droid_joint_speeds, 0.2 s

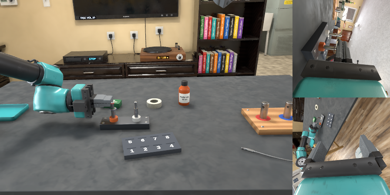R joints -8 -10 141 -49 13 -106, 446 -276 1145, 65 19 -74, -30 -83 -47, 94. L joints 10 71 48 78 71 149, 839 144 878, 35 -94 -1, 1 -1 100, 0. Camera 295 -247 1155, 83 40 -38, 42 -91 -3

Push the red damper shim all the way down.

[0.00, 0.00, 0.00, 0.00, 0.00, 0.00, 0.00, 0.00, 0.01, 0.00, 0.00, 0.00, 0.00, 1.00]
